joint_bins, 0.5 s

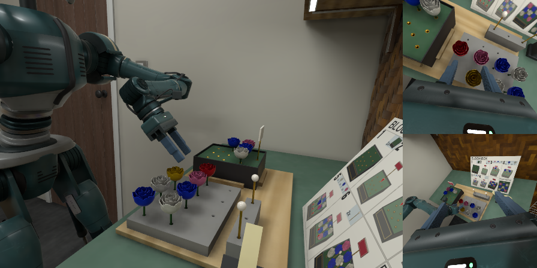R joints 67 63 -9 127 -85 88 30, 397 -232 492, 69 52 -50, 54 -83 -12, 110. L joints 73 24 -92 116 -148 95 98, 469 49 134, 65 7 -76, 12 -99 0, 54. Torso joints 414. Base. Camera 689 -475 322, -30 93 -23, 95 32 4

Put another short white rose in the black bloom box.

128 128 128 128 128 128 128 255 126 89 122 113 127 121 117 126 128 128 128 128
